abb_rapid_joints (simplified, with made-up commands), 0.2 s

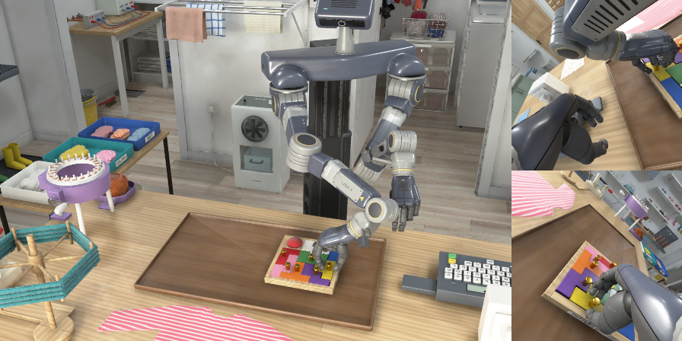R joints 3 81 -99 26 69 -113 140, 582 -233 41, -7 -6 -100, -50 -86 9, 23, tips 15 27 124, 24 64 125, 6 65 125, -10 41 58, -22 41 53. L joints -51 48 36 90 -25 -91 -10, 540 -16 118, 0 0 -100, -96 29 0, 28, tips 14 -25 124, 24 -68 125, 7 -68 125, -10 -40 66, -22 -39 59. Torso joints 626. Base. Camera 1776 -676 999, -87 18 -46, 21 98 -3
T_ROB_R: MoveAbsJ [3.4,81.0,-98.6,26.2,69.0,-112.6,140.2], v10, fine, tool0;
T_ROB_R: g_MoveTo 22.6;
T_ROB_R: Set_thumb [14.8,26.6,123.9];
T_ROB_R: Set_index [23.6,63.6,124.9];
T_ROB_R: Set_middle [5.7,64.9,125.2];
T_ROB_R: Set_ring [-10.0,41.2,57.6];
T_ROB_R: Set_little [-21.9,40.6,52.9];
T_ROB_L: MoveAbsJ [-51.2,47.6,35.6,90.3,-24.9,-90.6,-10.3], v10, fine, tool0;
T_ROB_L: g_MoveTo 27.8;
T_ROB_L: Set_thumb [14.5,-25.5,123.8];
T_ROB_L: Set_index [24.0,-68.2,125.1];
T_ROB_L: Set_middle [6.6,-68.4,124.7];
T_ROB_L: Set_ring [-10.1,-40.1,66.0];
T_ROB_L: Set_little [-21.6,-39.0,59.4];
Set_torso [625.7];
Set_base [0.0,0.0,0.0];

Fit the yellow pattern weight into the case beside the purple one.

T_ROB_R: g_MoveTo 28.8;
T_ROB_R: Set_thumb [14.9,24.6,123.9];
T_ROB_R: Set_index [23.5,68.3,124.9];
T_ROB_R: Set_middle [5.7,68.5,125.1];
T_ROB_R: Set_ring [-10.1,40.3,62.2];
T_ROB_R: Set_little [-20.9,39.6,57.9];
T_ROB_L: Set_thumb [14.6,-25.6,123.8];
T_ROB_L: Set_index [24.0,-68.3,125.1];
T_ROB_L: Set_middle [6.7,-68.9,124.8];
T_ROB_L: Set_ring [-10.1,-40.2,65.8];
T_ROB_L: Set_little [-21.2,-39.3,58.7];
Set_base [-0.1,0.3,0.0];
